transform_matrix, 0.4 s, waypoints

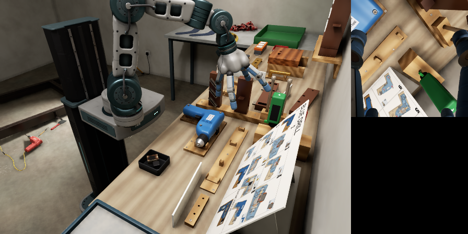R 501 222 215, 31 20 -93, 94 12 33, 160, tips 0 -94 158, 94 0 157, 0 94 157, -93 0 157. Base. Camera 803 -538 624, -53 65 -55, 79 61 -3
matrix: -0.174 0.935 0.308 0.501 0.973 0.115 0.199 0.222 0.150 0.335 -0.930 0.215; gripper: 0.160; thumb: 0.000 -0.094 0.158; index: 0.094 0.000 0.157; middle: 0.000 0.094 0.157; ring: -0.093 0.000 0.157
base: 0.000 0.000 0.000

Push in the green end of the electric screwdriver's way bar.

matrix: -0.148 0.989 0.023 0.479 0.927 0.130 0.351 0.216 0.344 0.073 -0.936 0.143; index: 0.093 0.000 0.157; ring: -0.094 0.000 0.157
